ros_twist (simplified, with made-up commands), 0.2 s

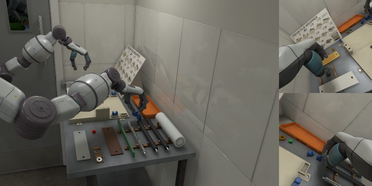R 881 11 875, 20 2 -98, 98 6 20, 21, tips 22 37 153, 34 79 155, 9 79 154. L 623 473 972, 0 0 -100, -100 -1 0, 41, tips 21 -28 153, 33 -89 154, 9 -89 154. Base. Camera 523 -1140 1476, 28 88 -39, 96 -28 5

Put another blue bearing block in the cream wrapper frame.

right_twist: {linear: {x: 0.031, y: 0.014, z: -0.087}, angular: {x: 0.00, y: 0.00, z: 0.02}}
right_gripper: {position: 0.021}
right_thumb: {thumb_x: 0.000, thumb_y: 0.000, thumb_z: 0.000}
right_index: {index_x: 0.000, index_y: 0.000, index_z: 0.000}
right_middle: {middle_x: 0.000, middle_y: 0.000, middle_z: 0.000}
left_twist: {linear: {x: 0.000, y: 0.000, z: 0.000}, angular: {x: 0.00, y: 0.00, z: 0.00}}
left_gripper: {position: 0.041}
left_thumb: {thumb_x: 0.000, thumb_y: 0.000, thumb_z: 0.000}
left_index: {index_x: 0.000, index_y: 0.000, index_z: 0.000}
left_middle: {middle_x: 0.000, middle_y: 0.000, middle_z: 0.000}
cmd_vel: {linear: {x: 0.000, y: 0.000}, angular: {z: 0.00}}
